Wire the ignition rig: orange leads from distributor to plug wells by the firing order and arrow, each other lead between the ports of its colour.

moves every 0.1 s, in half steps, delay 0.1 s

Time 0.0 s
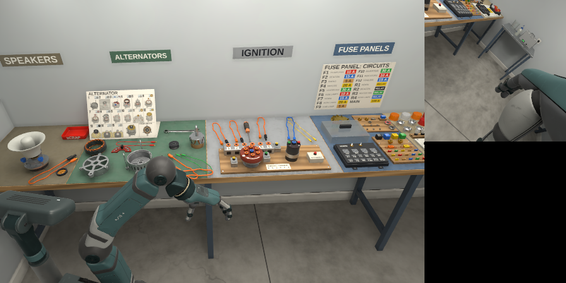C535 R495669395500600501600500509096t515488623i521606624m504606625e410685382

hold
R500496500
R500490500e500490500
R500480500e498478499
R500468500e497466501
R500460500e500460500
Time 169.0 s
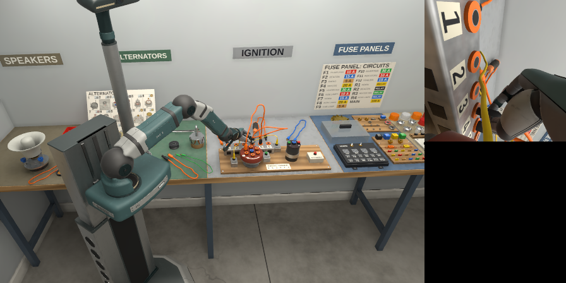C535 R553733583582557504498496600004t515534623i516560625m507545563e470637509

hold
hold
hold
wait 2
R500500500t505523491i505474488
R499492502t502509498i502490497
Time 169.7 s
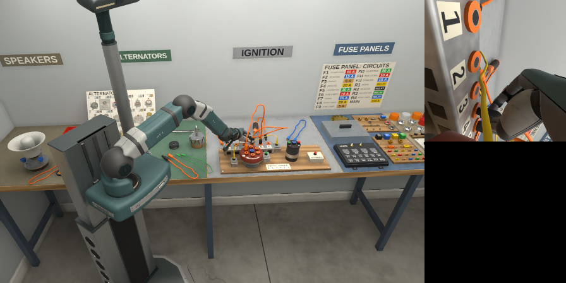C535 R553733583582557504498496600004t515534623i516560625m507545563e470637509

R499492502t500499500i500501500
R499492502501500503500t499498500i499503500
R500490500506506512500t499497499i499504500
R503486499509514522500
R504486500510518529500i500502500
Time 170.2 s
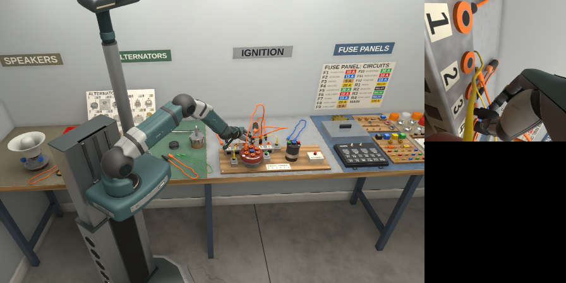C535 R553732584579561503500495600009t515530624i515562625m507545563e470636509

R505486503510518529500t500499500m500500502
R504488502510518529500t500499501i500501500m500499507
R504488500509518527500m500499505
R503494499506512516500i500501500m500497505
Rm499500505
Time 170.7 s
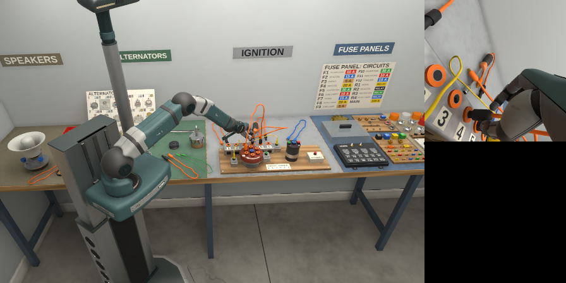C535 R554729584560580498519488598011t514528624i515565625m507544568e470634508

R500500500t501500500m499500505
R500498500500500500500
Rm500500502
Rt500504500i500495500m500500502
hold
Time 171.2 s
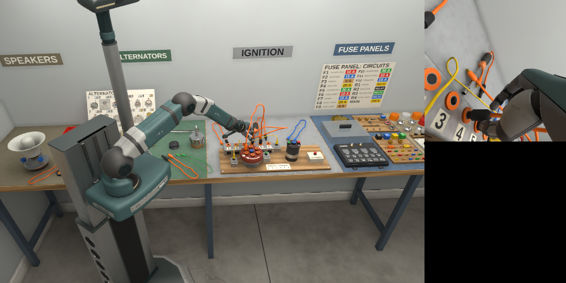C535 R554729584558581498521488597011t515528624i515566625m506543573e470634508

Rt500504500i500495500
Rt500499500i500495500
Ri500495500
Ri501495500
Rt501508498i501493497m500500499
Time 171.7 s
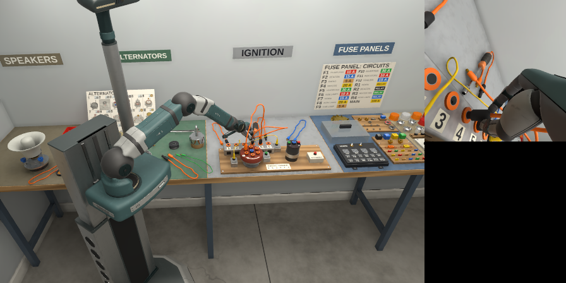C535 R554729584558581498521488597007t515530624i516559626m506543575e470634508

Rt502520494i503483492m500500497
Rt502522493i503481491
Rm500500497
R499502502i503483493m500500497
Rm500500497
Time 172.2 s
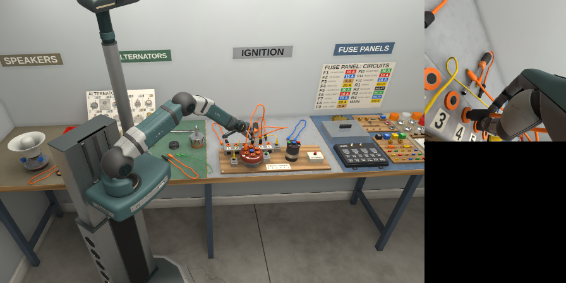C535 R554729584558581498521488597002t515533624i516556625m506544571e470634508

Rt503521493i504481492m500500497
Rt504525491i505476489m500500497
Rt504528488i504472485m500500497
R496512498t504531485i500469482m500500497
R495514496t507534482i506466479m500500497
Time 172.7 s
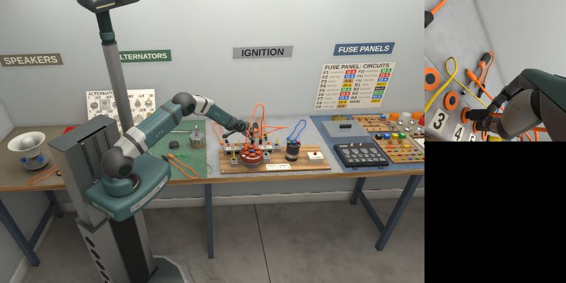C535 R554729584558581498521488597000t513535623i517556625m506544567e470634508

R496518494t509537480i508463476m500500497
R496522494t508538479i508462476m500501498
R495528496t508538479m500501498
R495532496i509461475
R496534494
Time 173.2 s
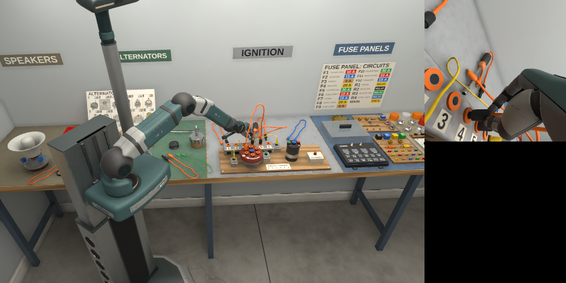C535 R554729584559581499521486597000t511537623i516557625m506545563e470634508

R498538490
R496538489
R495536487
R494530488
R494526490
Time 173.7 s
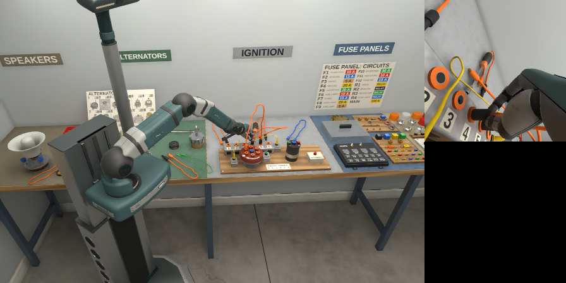C535 R553731583559580499521486597000t511538622i516558625m506545563e470635508

R495524493
R496524494
hold
Rt510537479i510458474
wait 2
R497512496t509533482i508461477m500500501
R500502500t506517493i504478490m500498503
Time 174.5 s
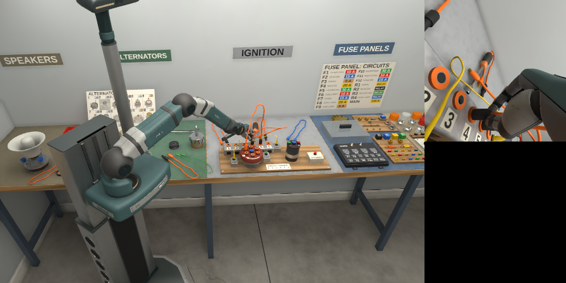C535 R553731583559581499521486597000t511539622i516558625m506545563e470635508

R500502500t504496501i500500499m500500506
Rt503489501i498509500m500499507
Rt503489501i497511500m500500506
Rt504489501i498510500m500501504
Rt501495501i499504500m500500502
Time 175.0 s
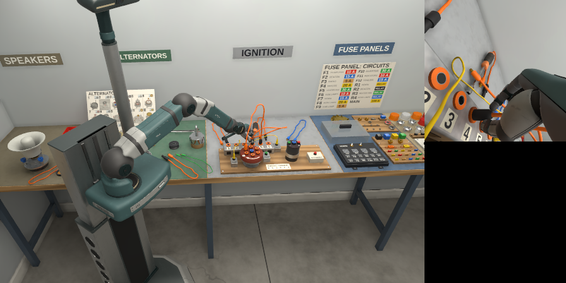C535 R553732583558581498521488597012t515528624i515566625m506543571e470635508

Rt500500501i500500501m500500502
R498496499t499502500i500498500m500500502
R489484499m500500502
R478472500500498500500
R471466499500496500500
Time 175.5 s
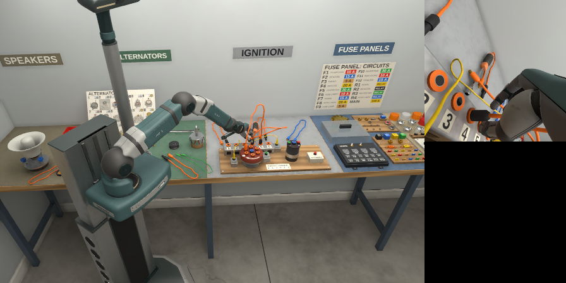C535 R552729583558581498520488597014t515526624i515567625m506544574e470633508

R469460500
R458442500500496500500
R445422498500494500500
R437412496500494500500
R439416497499494502500
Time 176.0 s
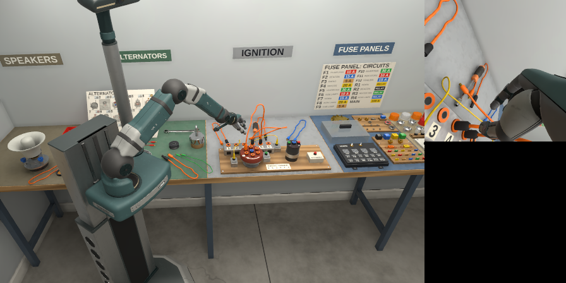C535 R540713583559581501516487598014t515527624i515567625m506544574e462618505

R463450498499496502500
R488484501
hold
hold
hold
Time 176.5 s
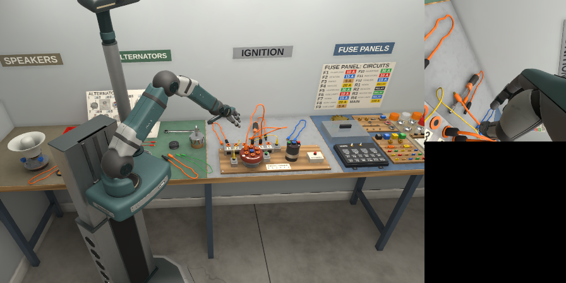C535 R534704583558581502514488598014t515527624i515567625m506544574e456608501

hold
B501500504
B504500516
B509500533
R498500499 B514501549
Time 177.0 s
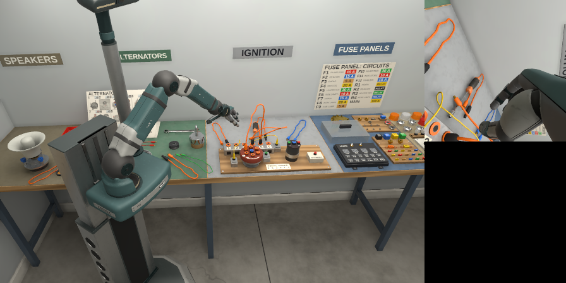C535 R530704587558581504510488599014t515527624i515567625m506544574e456608502

R500500500 B517501559
R499500502 B518501565
B519501566
B518501563
B515501554
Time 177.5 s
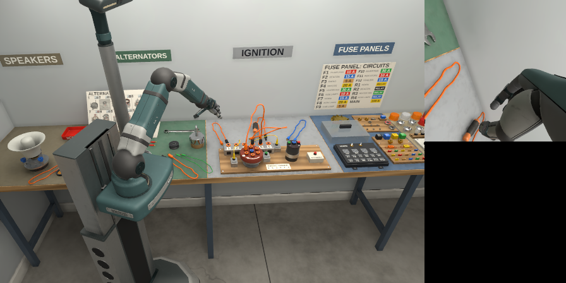C535 R506704610555582518487488598014t515527624i515567625m506544574e453608509

B512501541
B508500526
R501500498
R504500497
hold
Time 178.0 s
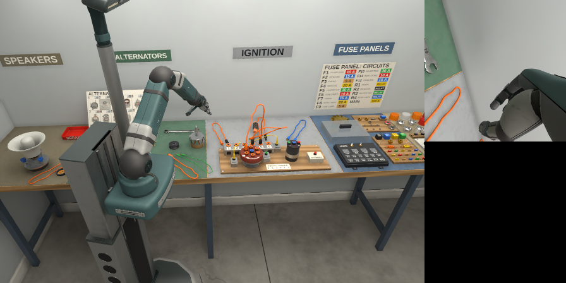C535 R493704618553581523476488596014t515527624i515567625m506544574e451608513

hold
R507504499501502503500
R540520495504514511500t500504499i500497499
R579540494506528520500t500501500i500499500
R602552491509536527500t500507499i501494499m500500499
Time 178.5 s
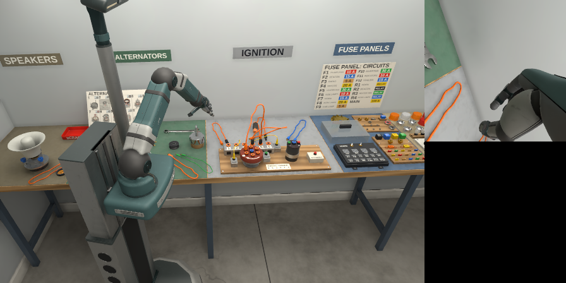C535 R499708617550584521485485598012t515528624i515566625m506544574e453610514

R608556488512538526500t501512497i502488497m500500497
R608554488512538526500t500498500i500501500m500500501
R609556486514538527500i499505501m500500501
R611558487515538525500
R612556485515538525500
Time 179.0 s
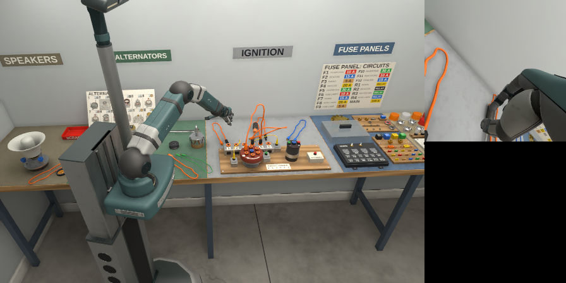C535 R528724614533593514526476594010t515530624i516564625m507544574e468626518

R610556484515538525500
R604554486516536523500
R590546488515530519500
R570534489512524512500
R539518492506512505500
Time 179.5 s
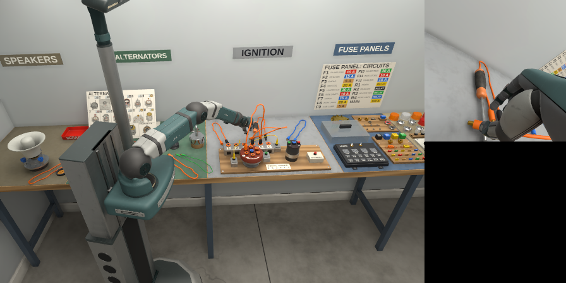C535 R554738611517597518559475577013t515527624i515566625m507544574e481650517

R513506495502504501500
hold
hold
R505516504501500498500
R507534508
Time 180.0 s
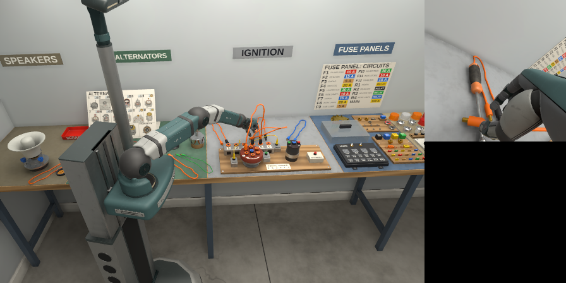C535 R557740611517597520562474574013t515527624i515566625m507544574e483655517

R505536507
R505526504
R503520504
R503516504
R501510503
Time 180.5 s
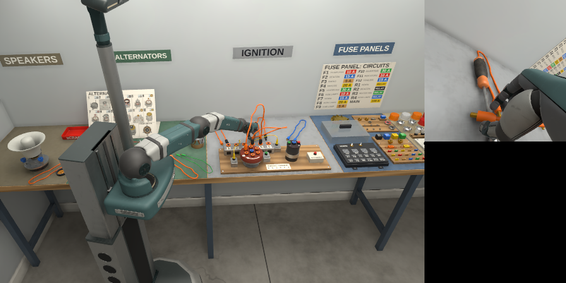C535 R559748613517597520562474574013t515527624i515566625m507544574e483667517

hold
hold
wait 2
Rt500504500i500496500
hold
hold
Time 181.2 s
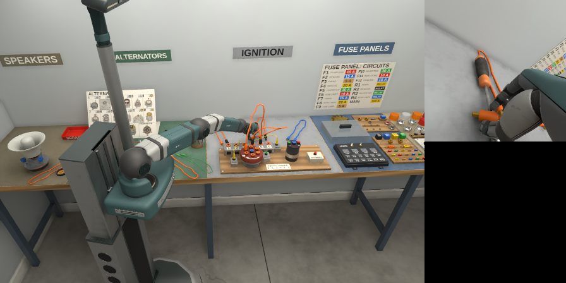C535 R559749613517597520562474574011t515529624i515564625m507544574e483669517

Rt500503500i501496500
Rt500503500
Ri501496500
Rt500504499i500495499
Rt501516494i502483493m500500498
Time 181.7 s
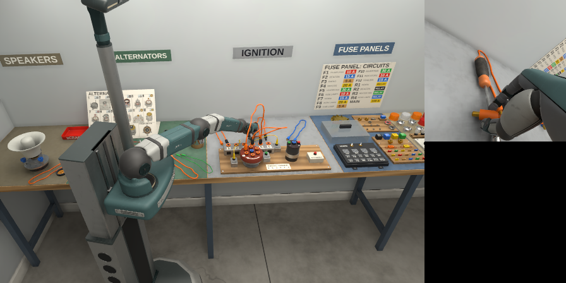C535 R559749613517597520562474574006t515531624i516561626m507544574e483669517

R500498500t503528488i505473487m500500497
R492480498t504531486i506471485m500500497
R481458498501498498500m500500497
R464442492498490490500m500500497
R450434485495484482500m500500497
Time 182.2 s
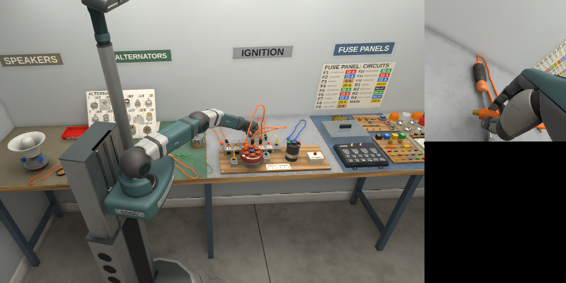C535 R556743613518596521560473575002t516534623i516558624m507544570e483661517

R437426478494478475500m500500497
R428424474492474470500
R424424472492472467500m500500497
R425426471492474467500
R429430459492474465500
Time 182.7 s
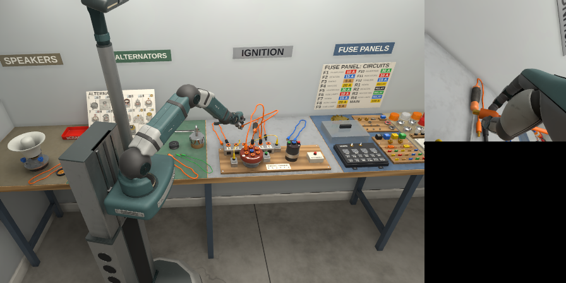C535 R539722606539589522533464587002t516534623i516558624m507544566e475629515

R433438445492476461500m500500497
R443450426491480460500
R454464411491484460500
R462474404492488461500
R466478399491490463500
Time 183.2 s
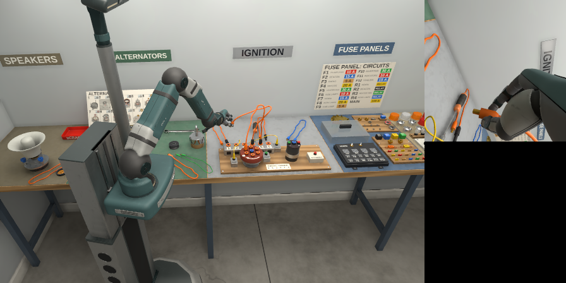C535 R524707587565572526502464593002t516534623i516558624m507544563e464607505

R479486397490496466500
R494496393492502471500
R517510397494508480500
R536522402496514489500
R551532409497518496500
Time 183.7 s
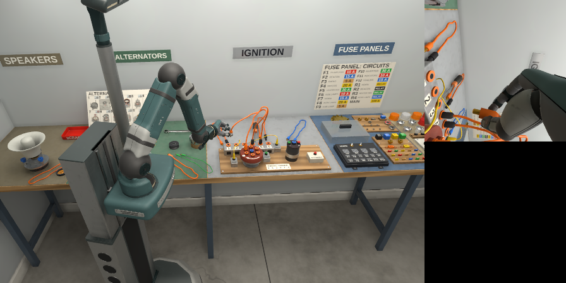C535 R522705559581554522494471595002t516534623i516558624m507544563e463599496

R559534420498520499500
R564532446500516500500
R566528474501514498500
R562524492500510500500
R555520502500506500500
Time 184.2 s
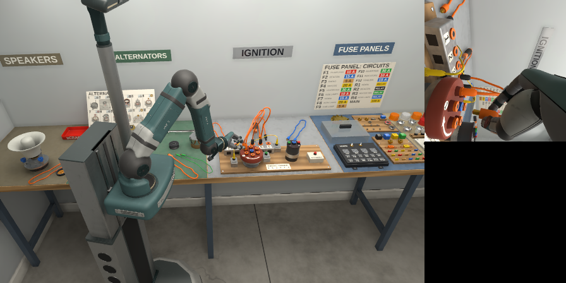C535 R538714545584554509508471595002t516534623i516558624m507544563e474605494

R550516506500506500500
R546514507
R527510504500502500500
hold
hold
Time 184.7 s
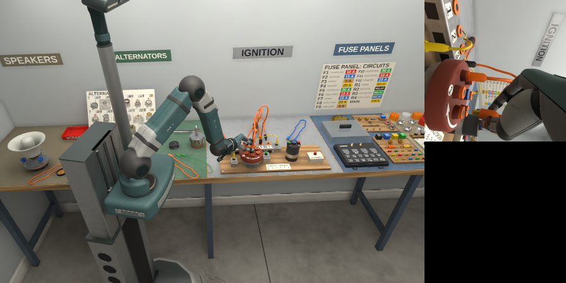C535 R549718546584554506512472595002t516534623i516558624m507544563e480611495

hold
R500504500495500502500
R501508498491498505500
R500510500488498506500
R500512500490498506500
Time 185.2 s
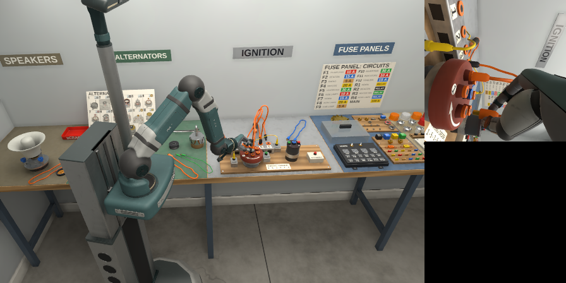C535 R549719546583556504512476596002t516534623i516558624m507544563e480611495

R500508500494500504500
hold
hold
R498500499
R496504498
R498506499
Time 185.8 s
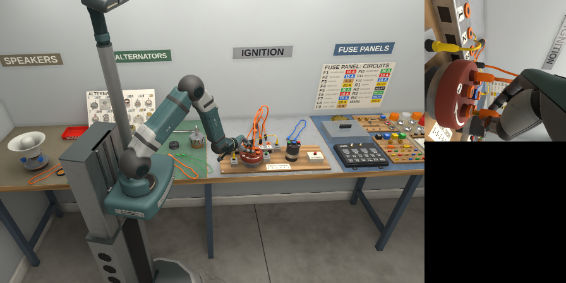C535 R549720546582558502511480597002t516534623i516558624m507544563e480610495

R500506500
R500504500
R500504500500500500500
R500506500
R500508500
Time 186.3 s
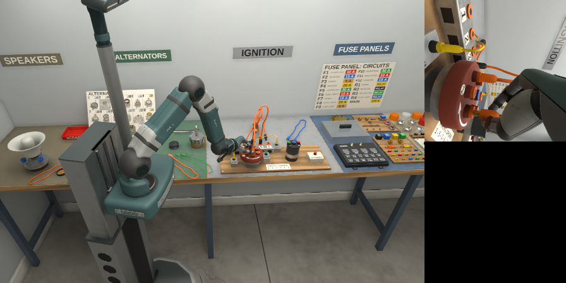C535 R549722546582558502511480597002t515534623i516558624m507544563e480611495

R501508498
R500510496
R502512496
hold
R501514498
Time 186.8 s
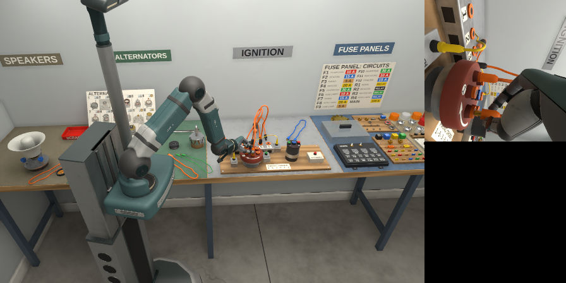C535 R549722546582557502511480597002t513535623i516559625m507544563e481612496

R500514500
R499514497
hold
R498512495
hold
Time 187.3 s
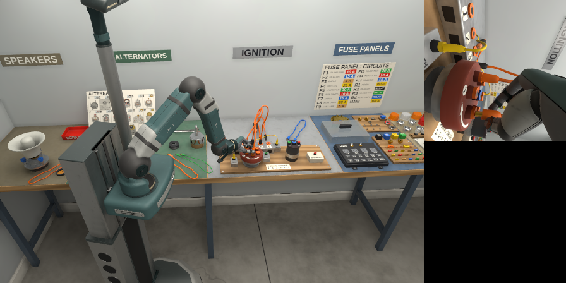C535 R549723546582557503511480597001t511536622i516560625m507544563e481613496

Rt509527488i506470485m500501500
hold
hold
R498502495
R499492497
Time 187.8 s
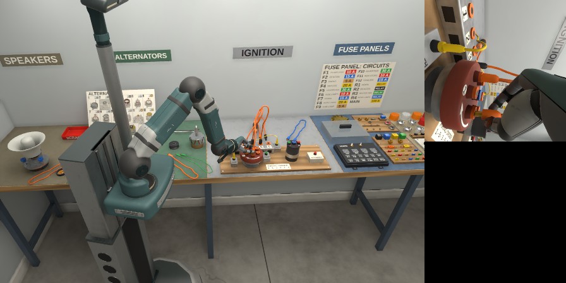C535 R549722546582557502511480597002t512536623i516560625m507545563e481613496

R502494501
R503496504
R503500504
R501504503
R500506500
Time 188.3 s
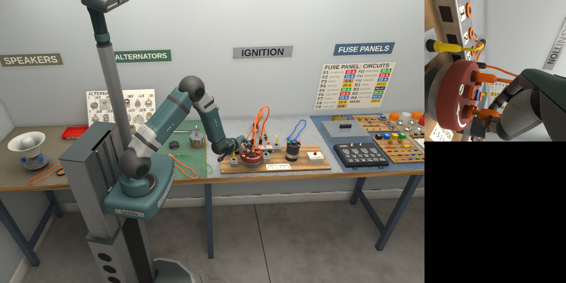C535 R549722547582558502511481597002t516535623i516559625m507545563e480611495

hold
R500506500
hold
R498504499
R497504496t507529487
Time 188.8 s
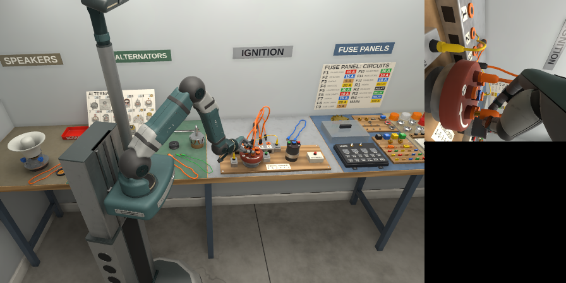C535 R549722546582558502511481597002t515535623i516559625m507545563e481612496

R497504496
R497504496
R499504497
hold
R498504499
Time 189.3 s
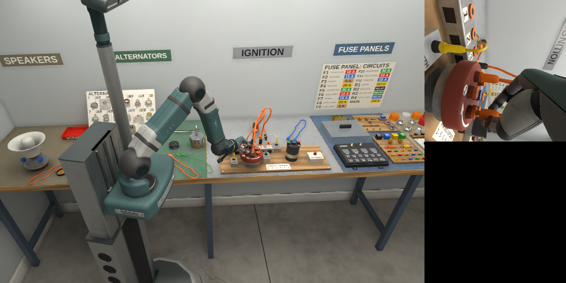C535 R549723546582558502511480597002t515535623i516559625m507545563e481612496

hold
hold
R501504498
hold
hold
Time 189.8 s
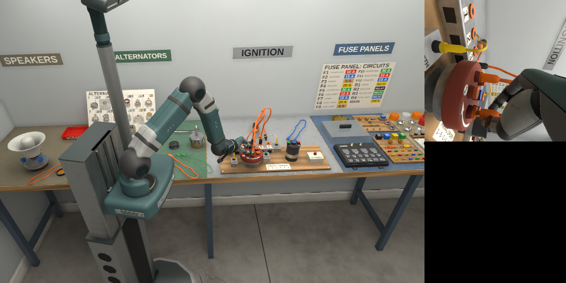C535 R549723546582558502511480597002t515535623i516559625m507545563e481612496

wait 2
R501500498
R498502499
hold
R499504497
R500506496
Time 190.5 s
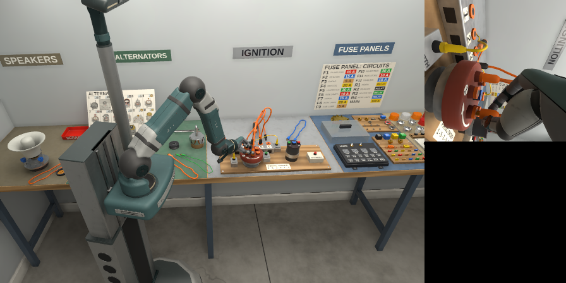C535 R549723546582558502511480597002t516535623i516559625m507545563e481612496

R502508496
R502508496
R501508498
R500510500
R498510499
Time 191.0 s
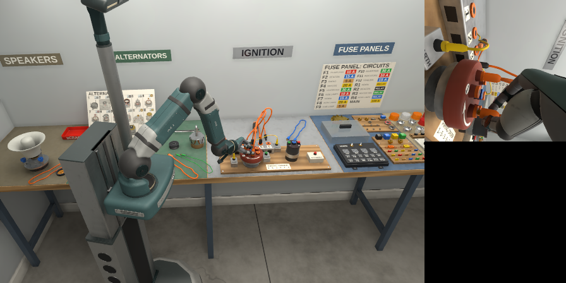C535 R549723546582557502511480597002t516535623i516559625m507545563e481613496

hold
R499508497
hold
hold
R499504497t503515495i503484494
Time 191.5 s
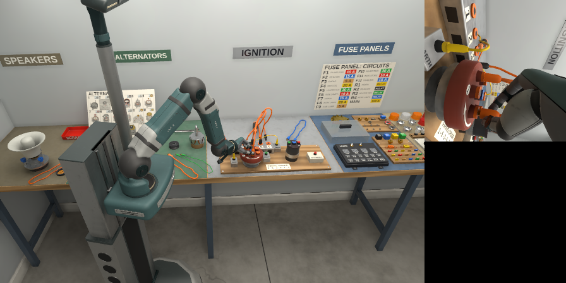C535 R549724546582557502511480597002t515535623i516559625m507545563e482613496

R500500500t499500500i500499500
R500500500t500498500i500502500
R501498498500500504500t500498500i500503500
R503494499500504513500
R504488502499508524500
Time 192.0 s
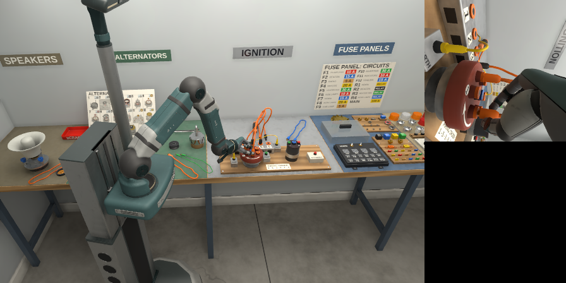C535 R549723546580560501512481597006t515533623i516563625m507545563e481612496

R505484503499510529500t500499500
R505486503499510529500
R505486503499512529500
R505486504500512527500t500498500m500499504
R501492503498508517500i499501500m500498507
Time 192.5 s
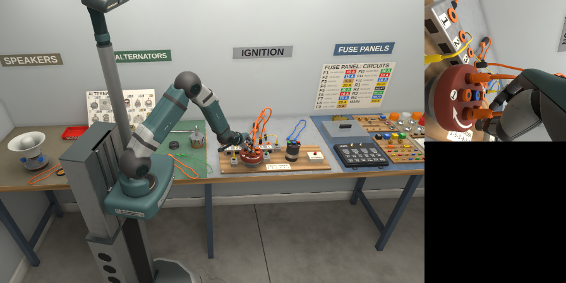C535 R550720546562579494526486596007t515532623i516563625m507545563e477606492

R500496500499502506500t500498501m500498505
R500500500m500498504
Rm499499503
Rm499500502
Rm500500502
Rm500500502
R500502500m500500502
Rm500501502
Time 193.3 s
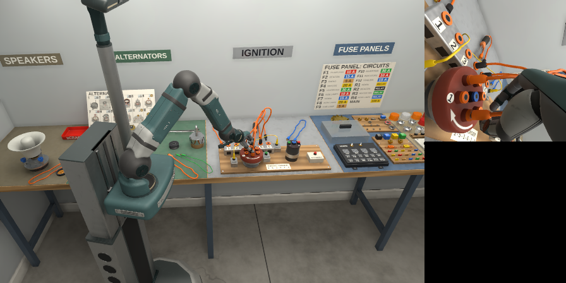C535 R549720546557582493529488595009t515529624i515564625m507542571e477604491

hold
hold
Rt500505500i500496500m500501502
R498498499501500498500
Rt500505500
R499500502t500500499i500496500
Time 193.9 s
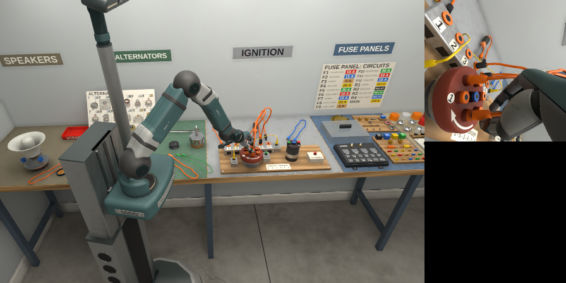C535 R549720546558581493529488595006t515532624i515562625m507543574e477605491

Rt500499500i500496500
Ri500496500
Rt500501500i500499500
Rt502515495i502487495m500500498
R499506497t503523492i504479491m500500497
R498510495i504480492
